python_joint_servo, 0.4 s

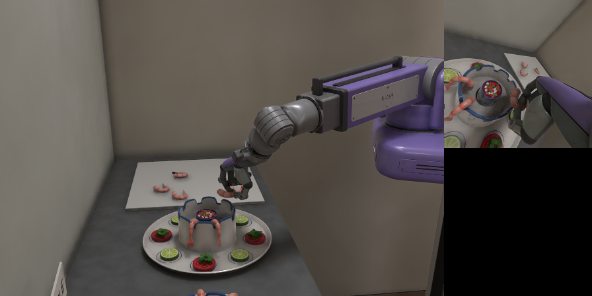R joints -51 85 38 -37 -84 90, 476 349 105, 0 0 -100, 81 -58 0, 0, tips 18 35 104, 19 59 104, 7 32 73, -8 29 67, -17 31 59. Torso joints 703. Base. Camera 244 1231 532, 27 -91 -31, -96 -28 -1
arm.servo_j([-0.886, 1.480, 0.038, -0.649, -1.458, 1.579])
arm.gripper.move(0.000)
arm.move_thumb(0.018, 0.035, 0.104)
arm.move_index(0.019, 0.059, 0.104)
arm.move_middle(0.007, 0.032, 0.073)
arm.move_ring(-0.008, 0.029, 0.067)
arm.move_little(-0.017, 0.031, 0.059)
torso.move(0.703)
base.move(0.000, 0.000, 0.000)

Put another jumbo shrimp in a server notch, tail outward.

arm.servo_j([-0.885, 1.439, 0.042, -0.652, -1.442, 1.624])
arm.move_thumb(0.018, 0.038, 0.102)
arm.move_index(0.020, 0.055, 0.102)
arm.move_middle(0.007, 0.032, 0.072)
arm.move_ring(-0.009, 0.028, 0.066)
arm.move_little(-0.016, 0.031, 0.059)
